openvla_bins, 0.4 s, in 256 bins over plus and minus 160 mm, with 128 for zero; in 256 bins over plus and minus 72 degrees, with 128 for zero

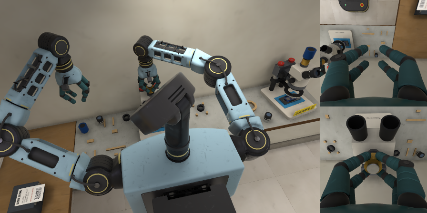R -48 -89 1077, 8 68 73, -98 19 -7, 7, tips 19 -12 130, 19 11 130, -19 11 129, -19 -12 129. L -305 -38 862, 8 68 73, -98 19 -7, 20, tips 18 18 131, 19 -18 131, -19 -18 131, -19 18 131. Base. Camera 1875, -8 -68 -73

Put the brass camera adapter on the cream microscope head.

128 129 130 128 128 128 0 128 128 128 128 128 128 128 128 128 128 128 128 128 128 128 128 128 128 47 128 128 128 128 128 128 128 128 128 128 128 128 128 128 128
